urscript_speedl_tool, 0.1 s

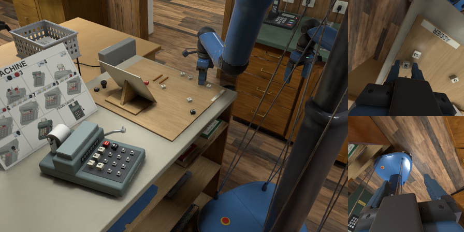R 551 691 1171, 0 100 0, 88 0 47, 94. L 153 765 1248, 0 100 0, -29 0 -96, 34. Base. Camera 1636, 2 62 79, 100 -3 0

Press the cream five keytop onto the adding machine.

speedl(in_tool([0.000, 0.000, 0.000, 0.00, 0.00, 0.00]), a=5) # right
rq_move(0) # right
speedl(in_tool([-0.002, 0.000, 0.017, 0.00, 0.00, 0.00]), a=5) # left
rq_move(162) # left
set_base([0.000, 0.000, 0.00])
